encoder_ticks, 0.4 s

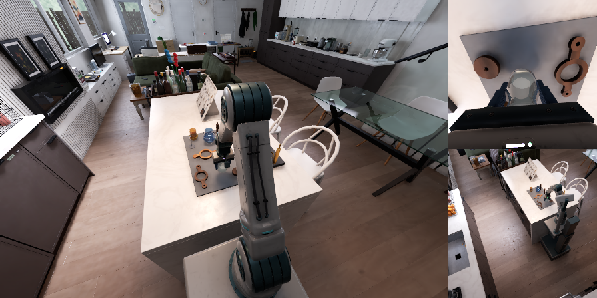R joints 5 29 -1 117 2 24 -6, 539 -50 70, 17 -2 -99, 3 100 -1, 60. Torso joints 605. Base. Head -19 42. Camera 1 124 713, 70 -24 -67, -32 -95 0
2108,2379,2037,3380,2066,2321,1982,60,605,0,0,2048,1833,2530

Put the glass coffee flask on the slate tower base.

2221,2361,2020,3303,2088,2418,1932,50,605,0,0,2048,1833,2530
